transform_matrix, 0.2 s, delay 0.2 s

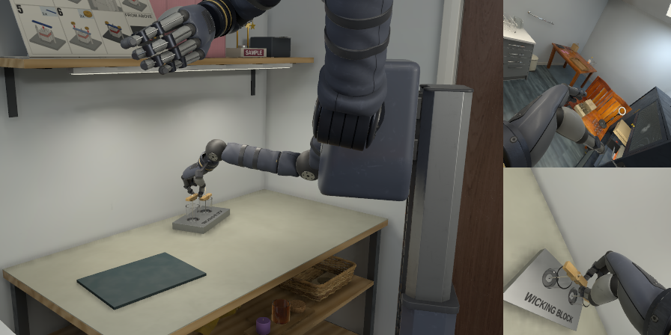R 616 -517 113, -1 -43 -91, 99 -14 5, 4, tips 15 33 124, 16 59 125, 7 45 63, -10 42 56, -22 42 51. L 365 414 614, 77 50 -39, 55 -83 3, 96, tips 15 12 123, 21 -106 124, 4 -106 125, -13 -107 122, -28 -104 102. Base. Camera 23 1093 609, 23 -95 -23, -97 -24 1
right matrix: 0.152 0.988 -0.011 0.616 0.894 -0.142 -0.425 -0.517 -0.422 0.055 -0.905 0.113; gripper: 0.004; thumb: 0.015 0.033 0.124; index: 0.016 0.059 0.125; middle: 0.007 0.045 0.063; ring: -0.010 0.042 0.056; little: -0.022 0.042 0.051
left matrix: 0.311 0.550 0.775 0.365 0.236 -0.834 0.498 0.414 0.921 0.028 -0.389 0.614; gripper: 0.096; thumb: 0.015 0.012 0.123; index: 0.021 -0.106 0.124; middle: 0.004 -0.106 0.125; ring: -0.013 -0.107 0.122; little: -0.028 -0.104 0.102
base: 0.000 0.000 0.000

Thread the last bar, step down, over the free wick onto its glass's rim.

right matrix: 0.152 0.988 -0.010 0.616 0.894 -0.142 -0.426 -0.517 -0.422 0.056 -0.905 0.095; gripper: 0.000; thumb: 0.016 0.040 0.122; index: 0.017 0.053 0.123; middle: 0.006 0.044 0.063; ring: -0.011 0.042 0.056; little: -0.021 0.042 0.051
